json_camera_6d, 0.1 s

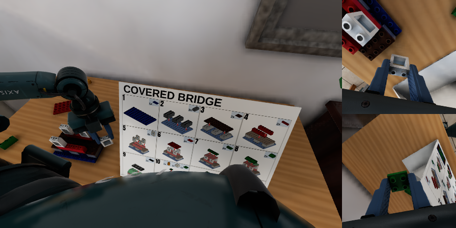R 342 -61 284, 0 63 78, -52 66 -54, 31. L -217 77 506, 6 71 70, 90 -34 27, 31. Base. Head 22 50. Camera 511, 0 -64 -77
{"right": {"position": [0.342, -0.061, 0.284], "rotation": [0.856, 0.402, -0.323, -0.516, 0.663, -0.543], "gripper": 0.031}, "left": {"position": [-0.217, 0.077, 0.506], "rotation": [-0.429, -0.617, 0.660, 0.902, -0.337, 0.271], "gripper": 0.031}, "base": [0.000, 0.000, 0.000], "head": [0.380, 0.878]}

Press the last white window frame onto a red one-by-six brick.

{"right": {"position": [0.342, -0.061, 0.283], "rotation": [0.857, 0.402, -0.324, -0.516, 0.663, -0.542], "gripper": 0.000}, "left": {"position": [-0.255, 0.068, 0.478], "rotation": [-0.141, -0.686, 0.714, 0.990, -0.108, 0.091], "gripper": 0.001}, "base": [0.000, 0.000, 0.000], "head": [0.379, 0.878]}
